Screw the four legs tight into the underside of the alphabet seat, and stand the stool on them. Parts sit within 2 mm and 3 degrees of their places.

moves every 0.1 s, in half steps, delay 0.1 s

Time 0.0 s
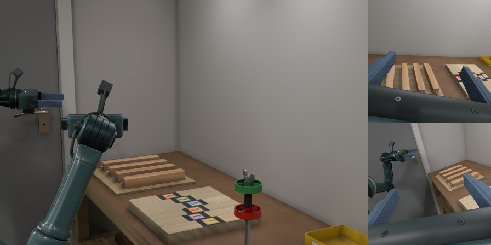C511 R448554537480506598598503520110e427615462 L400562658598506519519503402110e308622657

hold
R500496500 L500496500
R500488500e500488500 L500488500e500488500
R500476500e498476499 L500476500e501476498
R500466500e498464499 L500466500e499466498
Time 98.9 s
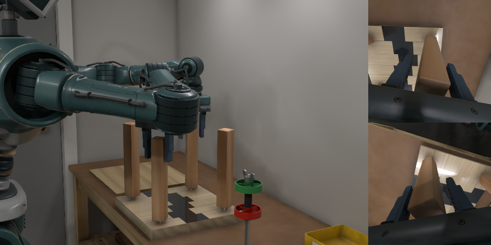C511 R484585565502600501417501556056e497541491 L505586630500600501597500526056e436543659

R500500500502602501500e500498500 L500498500500604500500
R500502500502612501500 L500498500500612500500
R500502500502614501500 L498500499500612500500
R499502502500612500500 L498500499500612500500
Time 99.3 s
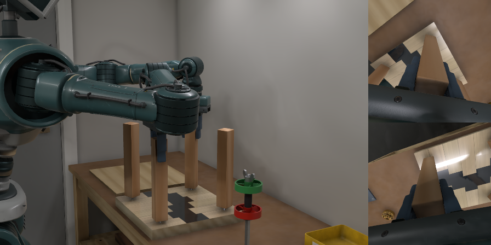C511 R484585565502600501461500592034e497541491 L505586630501600501595500468034e436542659

R500502500502612501494 L500500500499614502494
R500502500502612499500 L499500502499614502500
R500502500502612499500e500496500 L498500499501612502500
R500502500502612499500 L498500499502612501500
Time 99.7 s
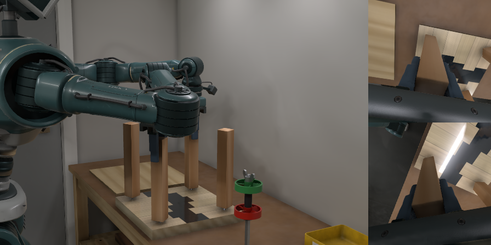C511 R484585565502600501550499587034e497542491 L505586630501600500531500405034e436541660

R500502500502614499500 L498500501499612502500
R500502500502614499500 L499498502499612502500
R500502500502612499500 L500498500501612502500
R500502500502612499500 L498498499502612501500
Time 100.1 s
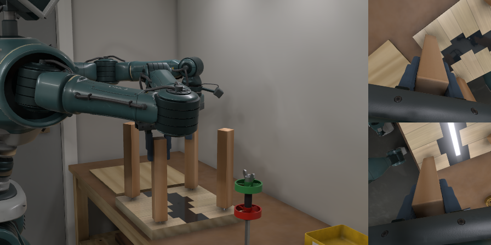C511 R484586565502600500597499523034e497542492 L505586630501600500453500412034e436539660

R500502500502612499500 L498498501502612501500
R498502499502612499500 L499498502499612502500
R498502499502612499500 L500498500501612502500
R498502499502612499500e499500498 L498498499502614501500
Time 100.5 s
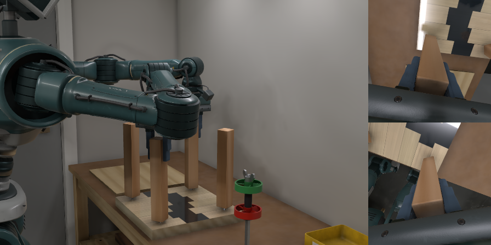C511 R484586565501600500583499445034e497543492 L506586630500600500403500474034e436538661

R498502499502612499500 L498498501502614501500
R498502499502612499500 L499498502500612500500
R498502499501612498500 L500498500502612501500
R498502499501614498500 L498498499502612501500
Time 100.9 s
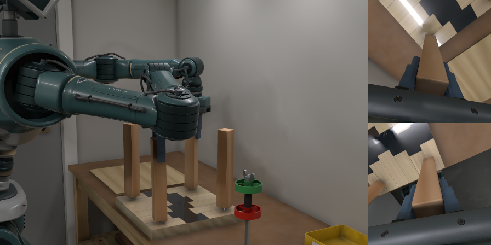C511 R484586565501600501517501401034e497543492 L505586630500600500415500553034e436537661

R498502499501614498500 L498498501502612501500
R498502499501596498524 L499498502502598501524
R498502499501520498500e500496500 L499498502502522501500
R498500499501438498500 L498500499500438500500
